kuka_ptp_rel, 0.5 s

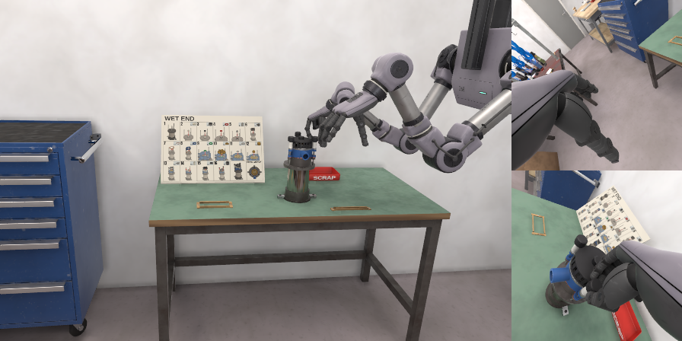R joints 20 -2 106 -23 -94 28, 530 -322 286, 0 0 -100, 80 -59 0, 23, tips 15 28 124, 22 66 126, 5 66 125, -12 42 56, -27 39 51. L joints 39 3 105 3 -107 1, 590 286 413, 0 0 -100, -100 0 0, 96, tips 15 12 123, 26 -105 124, 5 -106 125, -16 -106 122, -40 -102 103. Torso joints 518. Base. Camera 900 1314 653, -7 -95 -30, -100 6 4

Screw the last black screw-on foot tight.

R: PTP_REL {A1 -1.85, A2 21.17, A3 4.04, A4 51.16, A5 2.78, A6 -34.55}
R: GRIP(27.8)
R: SET_thumb({thumb_x 0.0, thumb_y -2.5, thumb_z -0.1})
R: SET_index({index_x 0.2, index_y 3.2, index_z -0.1})
R: SET_middle({middle_x 0.0, middle_y 1.0, middle_z 0.0})
R: SET_ring({ring_x -0.1, ring_y -1.0, ring_z 5.1})
R: SET_little({little_x 0.1, little_y -0.5, little_z 5.0})
L: PTP_REL {A1 0.08, A2 0.12, A3 -0.09, A4 0.09, A5 0.03, A6 -0.01}
